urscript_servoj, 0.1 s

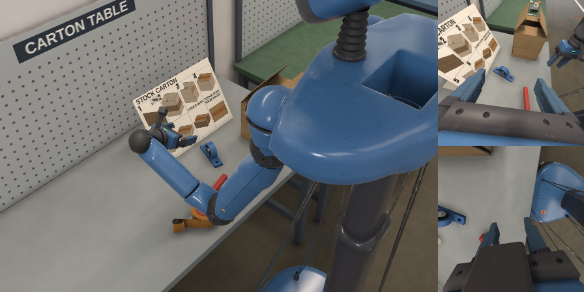R joints -17 -17 135 0 -109 95, 331 -138 128, 15 5 -99, -97 -20 -16, 50. L joints 14 18 110 67 -111 118, 523 126 311, 15 -85 -50, -99 -12 -8, 94. Torso joints 763. Base. Camera -388 900 1348, 50 -53 -68, -74 -67 -2
servoj([-0.2948, -0.2948, 2.3623, 0.0035, -1.9078, 1.6587]) # right
rq_move(120) # right
servoj([0.2365, 0.3221, 1.9179, 1.1773, -1.9345, 2.0547]) # left
rq_move(0) # left
set_torso([0.763])
set_base([0.000, 0.000, 0.0000])

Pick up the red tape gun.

servoj([-0.2943, -0.2961, 2.3636, 0.0038, -1.9073, 1.6584]) # right
servoj([0.2362, 0.3213, 1.9200, 1.1774, -1.9346, 2.0556]) # left
set_base([0.003, 0.053, 0.0009])
